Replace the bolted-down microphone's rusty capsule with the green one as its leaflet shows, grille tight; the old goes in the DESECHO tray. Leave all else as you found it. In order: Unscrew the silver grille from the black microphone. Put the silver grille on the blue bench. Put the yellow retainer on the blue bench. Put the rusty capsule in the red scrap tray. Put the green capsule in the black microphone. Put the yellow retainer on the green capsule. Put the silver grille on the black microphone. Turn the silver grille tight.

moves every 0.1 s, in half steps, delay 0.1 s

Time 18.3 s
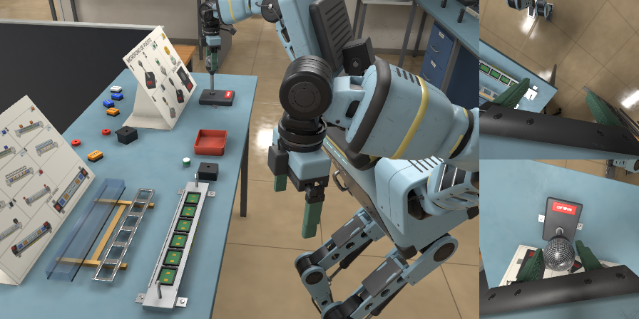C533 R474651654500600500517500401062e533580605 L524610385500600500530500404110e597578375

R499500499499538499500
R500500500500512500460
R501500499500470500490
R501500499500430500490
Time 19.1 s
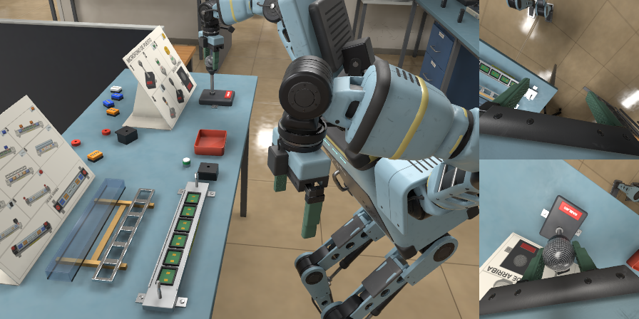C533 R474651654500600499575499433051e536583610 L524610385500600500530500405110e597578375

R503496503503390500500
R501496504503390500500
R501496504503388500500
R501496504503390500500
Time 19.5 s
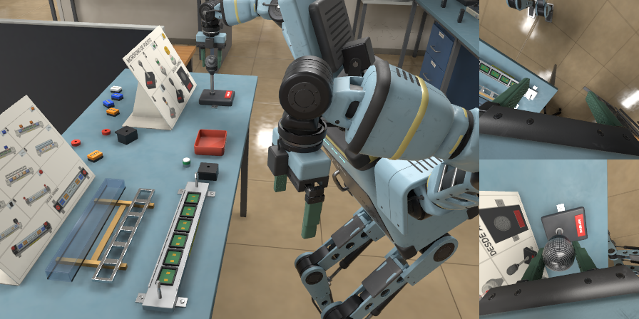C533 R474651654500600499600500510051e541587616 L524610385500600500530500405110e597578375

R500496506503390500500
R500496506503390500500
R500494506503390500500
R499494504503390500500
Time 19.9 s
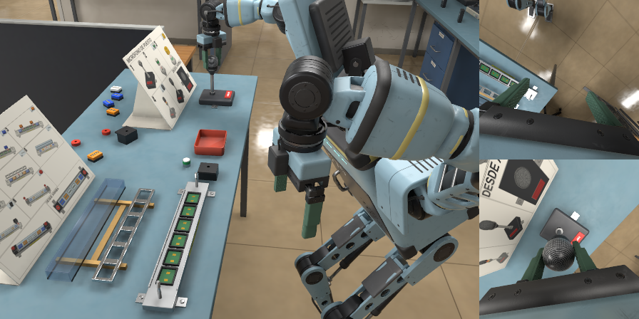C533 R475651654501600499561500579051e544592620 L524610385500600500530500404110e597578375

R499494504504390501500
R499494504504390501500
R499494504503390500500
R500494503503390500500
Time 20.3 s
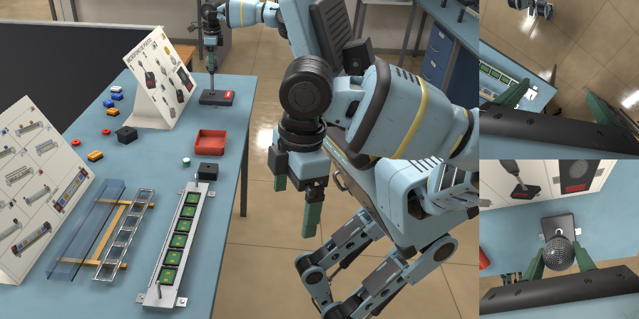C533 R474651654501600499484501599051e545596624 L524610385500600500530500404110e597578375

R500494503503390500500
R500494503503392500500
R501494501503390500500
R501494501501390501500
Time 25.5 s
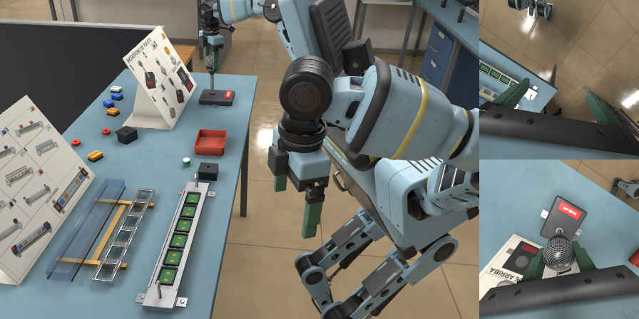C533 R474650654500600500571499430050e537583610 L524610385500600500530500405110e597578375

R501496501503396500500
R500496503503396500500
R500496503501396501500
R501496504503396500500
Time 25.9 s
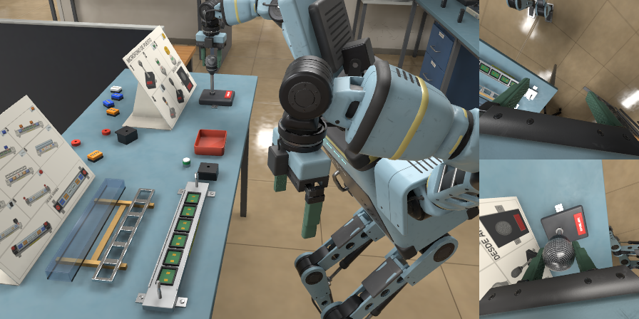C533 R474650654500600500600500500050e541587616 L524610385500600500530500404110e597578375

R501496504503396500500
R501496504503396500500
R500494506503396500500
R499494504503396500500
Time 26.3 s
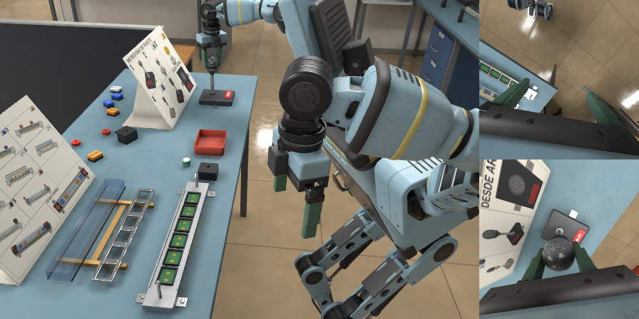C533 R474650654500600499572500570050e544591620 L524610385500600500530500404110e597578375

R499494504503396500500
R499494504503396500500
R500494503503396500500
R500494503503398500500
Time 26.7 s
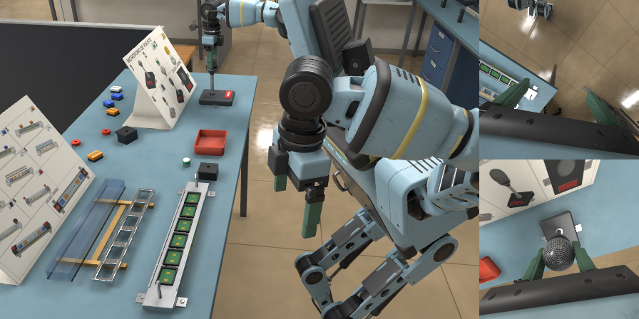C533 R474650654501600499502501600050e545596624 L524610385500600500530500404110e597578375

R500494503503396500500
R500494503503396500500
R500494503503396500500
R501494501501396501500
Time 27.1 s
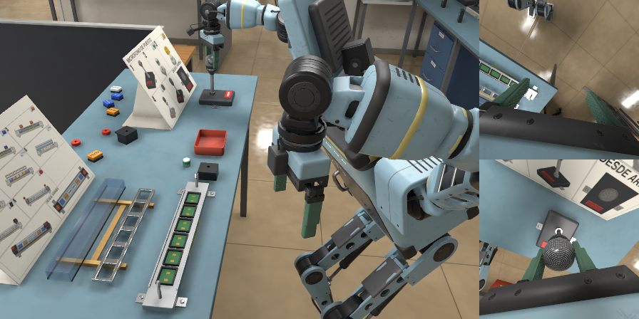C533 R474650654501600500432501573050e546600626 L524610385500600500530500404110e597578375

R501494501501396501500
R501492501501400501500
R503492500501418501500
R501494499501440501500
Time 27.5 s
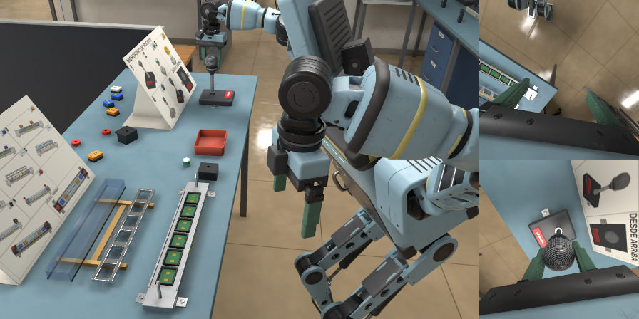C533 R474649655500600500401500512050e546603628 L524610385500600500530500404110e597578375

R501502499501468499500
hold
R500502500500498500500
hold
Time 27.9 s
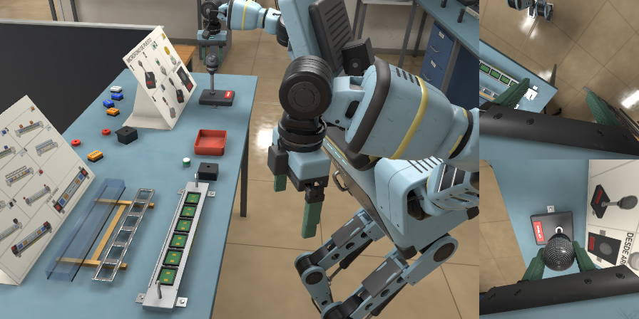C533 R474649654500600500400500497050e547604628 L524610385500600500530500404110e597578375

hold
R499494499
R499484499
R499468499
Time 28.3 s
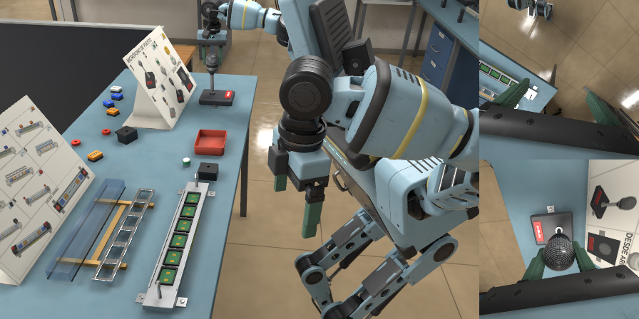C533 R474648654500600500400500497050e546603628 L524610385500600500530500404110e597578375

R500458497
R501456490500498500500
R504464479
R510488459500494500500
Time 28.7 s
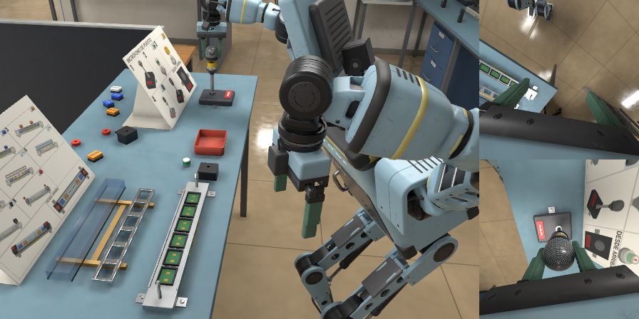C533 R475639652500600500400500496050e546599626 L524610385500600500530500404110e597578375

R515514438500490500500
R516538425499488499500
R518550418499488499500
R516558417499488499500
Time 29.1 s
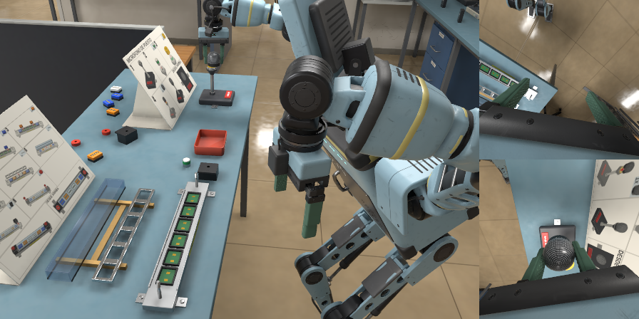C533 R477646637500600501401500488050e554600628 L524610385500600500530500404110e597578375

R516558417499486501500
R516558417497486500500
R518558418499488499500
R516560417499486499500
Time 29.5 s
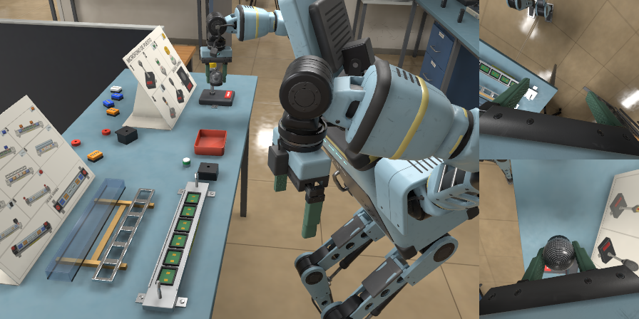C533 R480658619500600500402500478050e557602630 L524610385500600500530500404110e597578375

R516558417500486500500
R515558418500488500500
R515558424499488499500
R512558438497490500500
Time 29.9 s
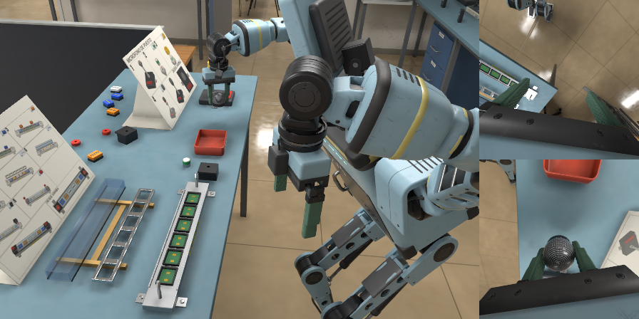C533 R483671601500600500405500469050e554605630 L524610385500600500530500404110e597578375

R509556455499492501500
R506544475
R503528492
R499514499
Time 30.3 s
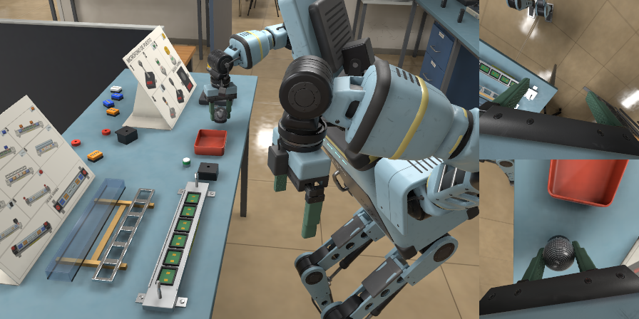C533 R485680595500600500406500465050e551608631 L524610385500600500530500404110e597578375

hold
hold
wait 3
R501506501
R501512501
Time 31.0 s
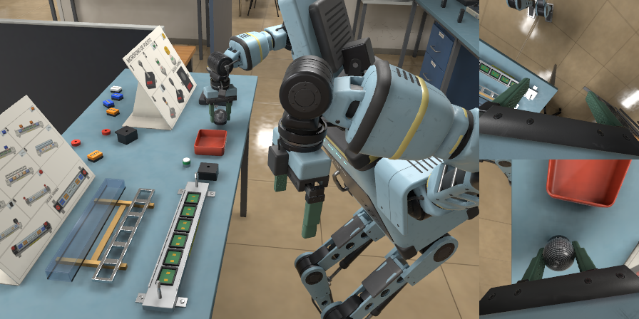C533 R484681595500600500406499465050e551608631 L524610385500600500530500404110e597578375

R500522500
R500528500
R500524500
R500516500
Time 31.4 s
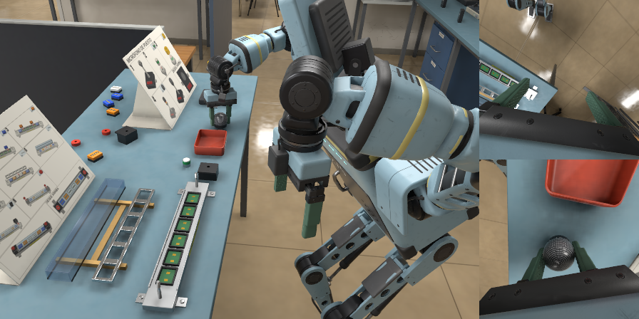C533 R485686595500600500406500465050e550610631 L524610385500600500530500404110e597578375

R500508500
hold
hold
R500510500500500500522
hold
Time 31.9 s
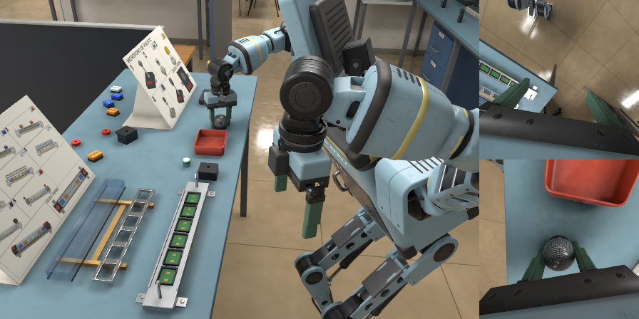C533 R485686595500600500406500465050e550610631 L524610385500600500530500404110e597578375

hold
hold
R500494500
R500486500
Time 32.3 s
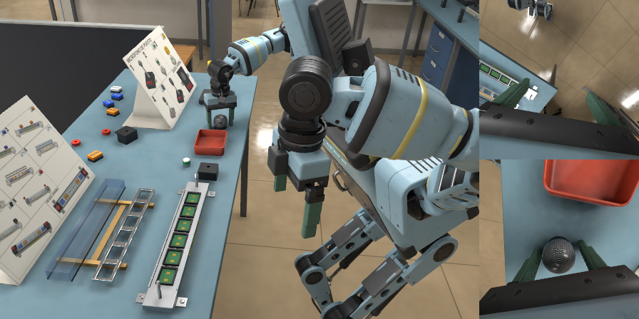C533 R485687595500600500406500465072e550610631 L524610385500600500530500404110e597578375

R500472500
R500456500
R500444503
R499438507500498500500
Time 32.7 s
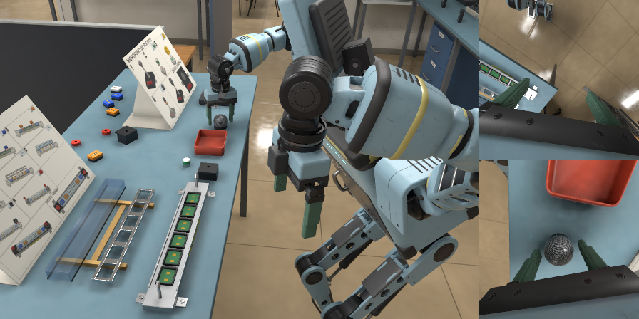C533 R485680595500600500406500465072e552607631 L524610385500600500530500404110e597578375

R496440521500496500500
R493444544500492500500
R488446565500490500496
R485448579501488499500
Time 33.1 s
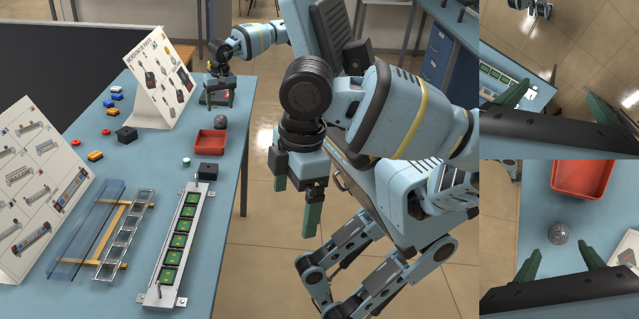C533 R483667602499600500408499461071e556604630 L524610385500600500530500404110e597578375

R484450586501486499500
R482450590500486500500
R482450590500486500496
R482450588501486499500
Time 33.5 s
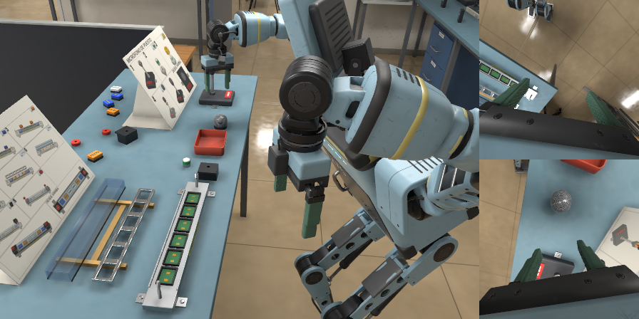C533 R480656621500600499412499453064e557604630 L524610385500600500530500404110e597578375

R482452588503486500500
R481452589501486501500
R482452588501486501497
R482456585503486500500
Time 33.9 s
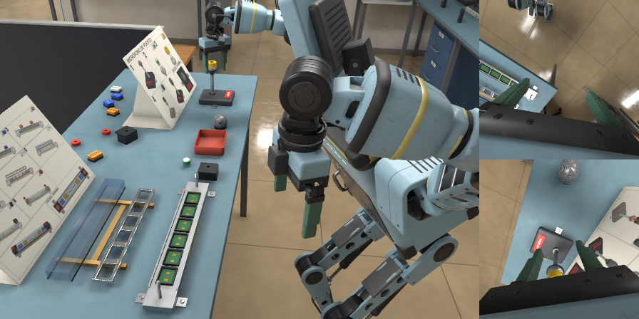C533 R477646640500600499418499443061e552604630 L524610385500600500530500404110e597578375

R484472569503488500500
R488494551503490500500
R493518532
R496534516
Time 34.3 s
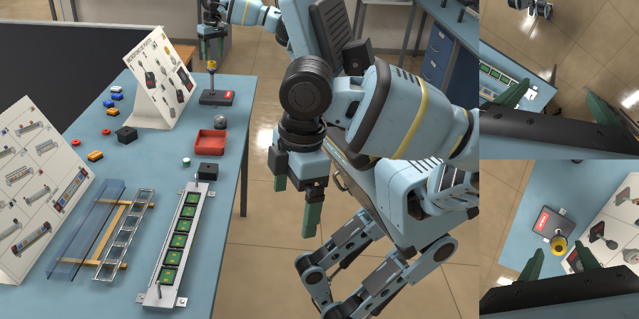C533 R475642653500600500422500437061e545605628 L524610385500600500530500404110e597578375

R499538504
R500530500
R500518500500500500500
hold
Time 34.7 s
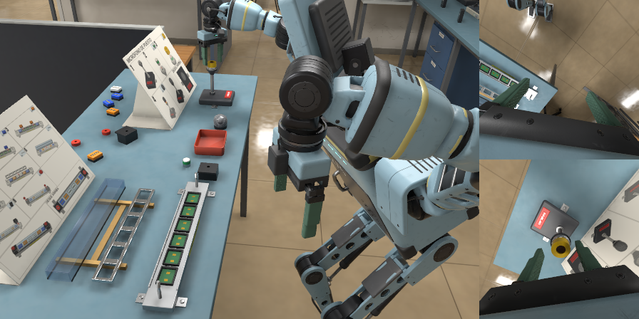C533 R474649654500600500422500437061e546608630 L524610385500600500530500404110e597578375

hold
hold
R499498496
R497498494500500500462
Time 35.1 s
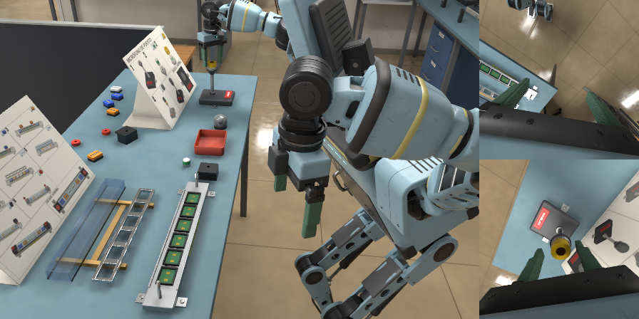C533 R474649654500600500423500437061e546608630 L524610385500600500530500404110e597578375

hold
hold
hold
hold
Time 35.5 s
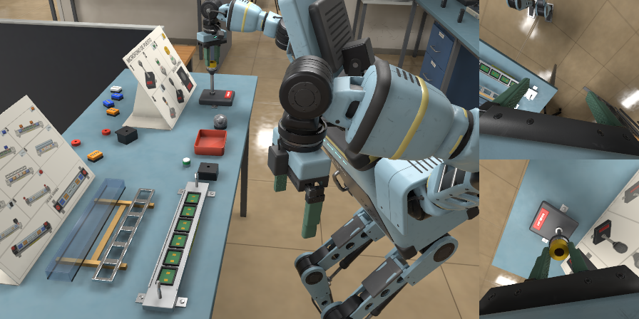C533 R474649654500600500423500437034e546608630 L524610385500600500530500404110e597578375

hold
R500500500500500500490
R500494500
R500484497
R501472496
R506466494
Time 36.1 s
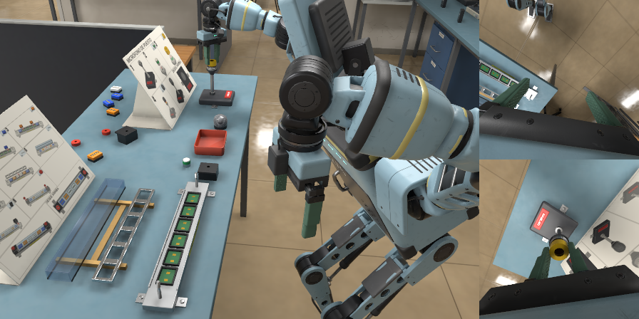C533 R474646653500600500423500437034e546606629 L524610385500600500530500404110e597578375

R521472485
R538486468
R554506452e572484510
R564526440e583476505
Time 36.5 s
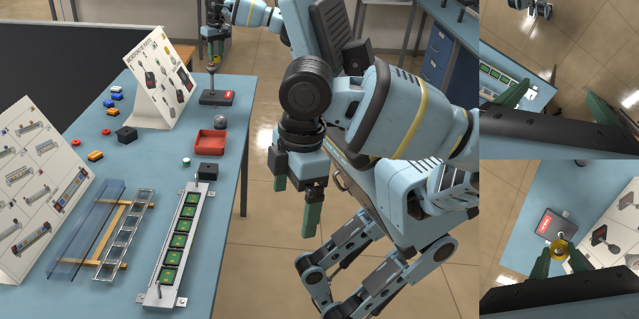C533 R481643647499600501423500437034e555603630 L524610385500600500530500404110e597578375

R554550435
R534568435
R515582438
R502588439499502499500
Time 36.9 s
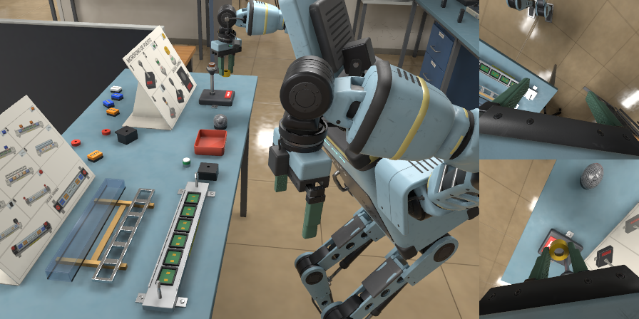C533 R489656633499600501423500436034e567603631 L524610385500600500530500404110e597578375

R498590441
R498588446
R499580459
R499572470
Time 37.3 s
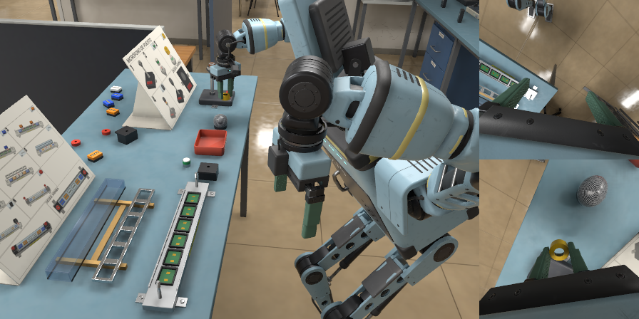C533 R488674622500600500422500437034e564606632 L524610385500600500530500405110e597578375

R500560486
R499550496
R500536500
R500524500
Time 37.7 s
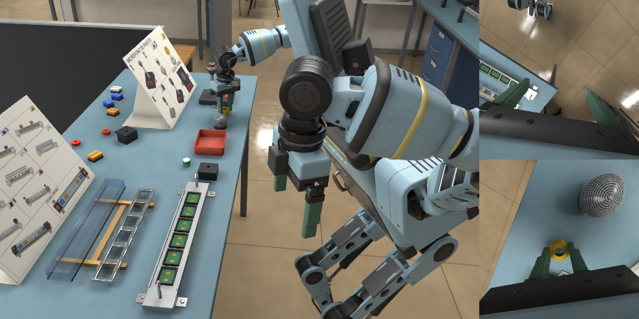C533 R488685619500600500422500437034e562608633 L524610385500600500530500404110e597578375

R500512500
hold
hold
R500508500499500499518
hold
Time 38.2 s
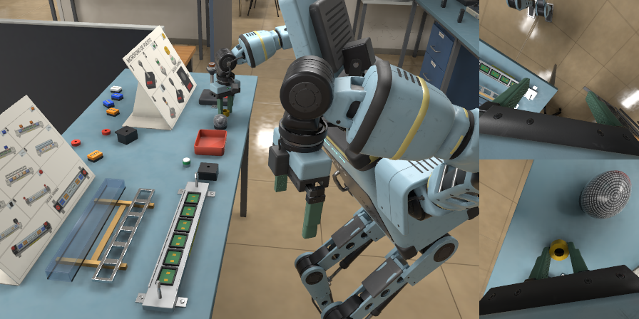C533 R488686619500600500422500437034e561608633 L524610385500600500530500404110e597578375

hold
hold
R500496500
R500490500
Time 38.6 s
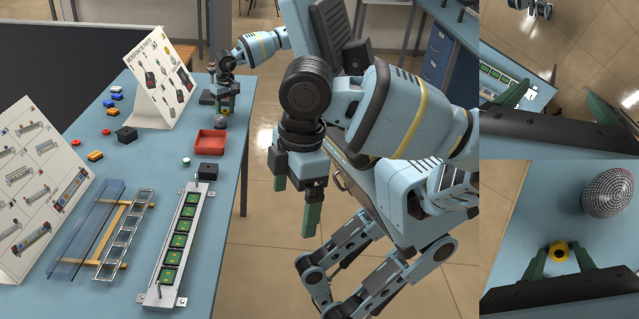C533 R488687619500600500422500437052e561609633 L524610385500600500530500404110e597578375

R500480500
R500464500
R500450503
R497436508
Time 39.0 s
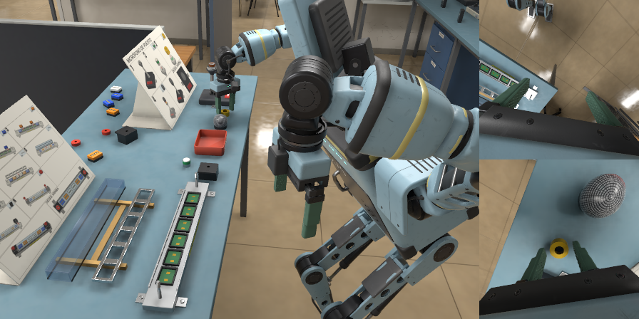C533 R488681620500600500422500437052e563607632 L524610385500600500530500404110e597578375

R493426516500500500497
R489418525500500500497
R486414534e496498499
R481416544
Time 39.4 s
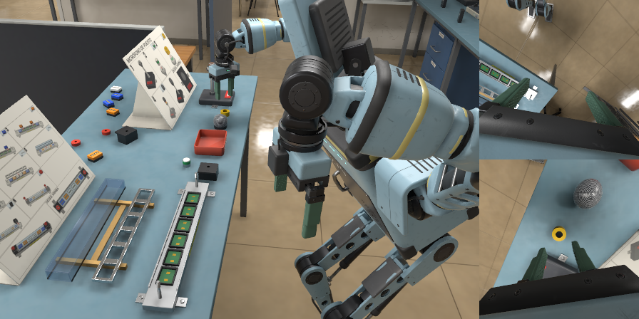C533 R486665624500600500422500437049e563605631 L524610385500600500530500404110e597578375

R477422551
R471434562
R467444572501498501497
R463452579
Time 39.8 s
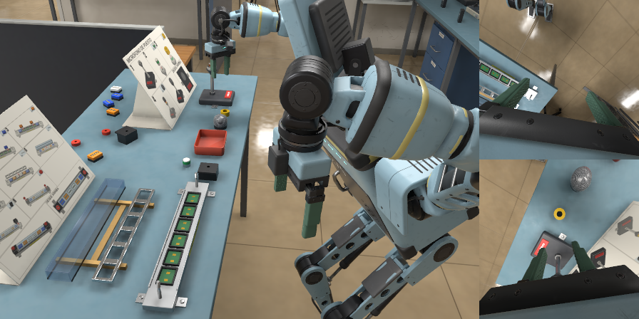C533 R481649636500600499422500437046e556605631 L524610385500600500530500404110e597578375

R464462578
R471482565
R478500547
R487520527
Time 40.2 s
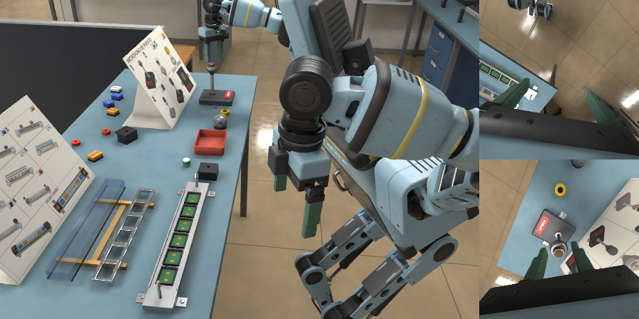C533 R476643650500600499423499437046e548605629 L524610385500600500530500404110e597578375

R493534513
R499530504
R500520500
R500510500
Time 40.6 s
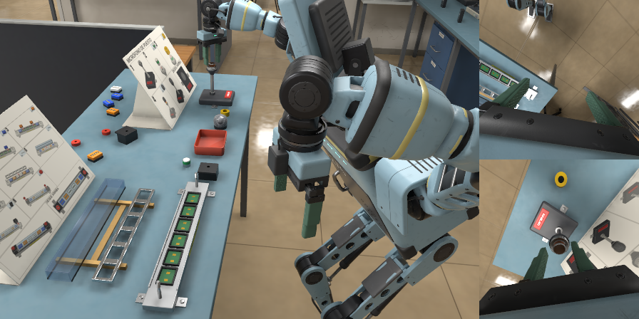C533 R474648654500600500423500437046e546608630 L524610385500600500530500404110e597578375

hold
hold
hold
R500500500500500500466
hold
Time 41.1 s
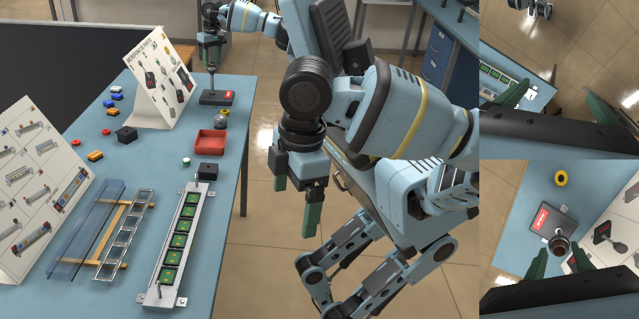C533 R474649654500600500423500437046e546608630 L524610385500600500530500404110e597578375

hold
hold
hold
hold
